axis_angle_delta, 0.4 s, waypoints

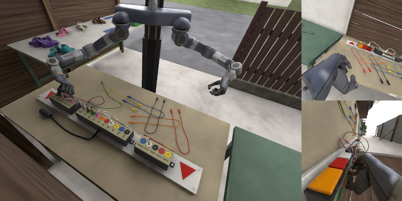R 558 -468 861, 79 2 -61, 5 99 9, 11, tips 18 28 107, 18 66 108, 6 43 72, -10 40 63, -22 40 56. L 400 424 921, 8 -82 -57, -100 -9 0, 11, tips 17 -28 106, 17 -66 108, 7 -44 74, -10 -40 66, -21 -39 60. Base. Camera 1129 97 1482, -72 -4 -70, -11 99 6

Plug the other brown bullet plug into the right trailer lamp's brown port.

right position: -1.0 0.1 1.0; gripper: 1.1; thumb: 0.0 0.0 -0.1; index: 0.0 0.0 0.0; middle: 0.0 0.0 0.2; ring: 0.0 0.0 0.6; little: 0.0 0.0 0.2
left position: 0.1 0.0 0.0; gripper: 1.1; thumb: 0.0 0.0 0.0; index: 0.0 0.0 0.0; middle: 0.0 0.0 0.0; ring: 0.0 0.0 0.0; little: 0.0 0.0 0.0
base: 0.0 0.0 0.0
